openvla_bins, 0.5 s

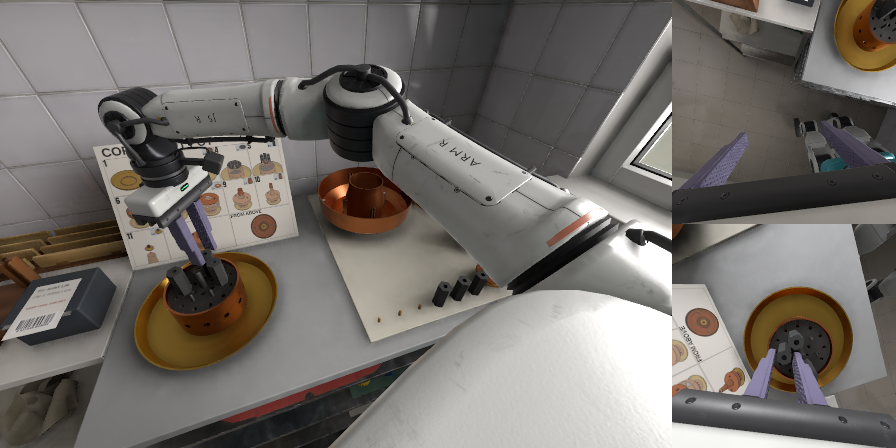R -263 54 510, 1 76 65, -20 63 -75, 31. L -390 226 100, 0 77 64, 77 -41 49, 128. Base. Head -40 40. Camera 1366, 0 -77 -64

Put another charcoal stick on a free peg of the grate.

159 94 96 128 118 121 74 128 128 128 128 128 128 255 128 128 128 128 128
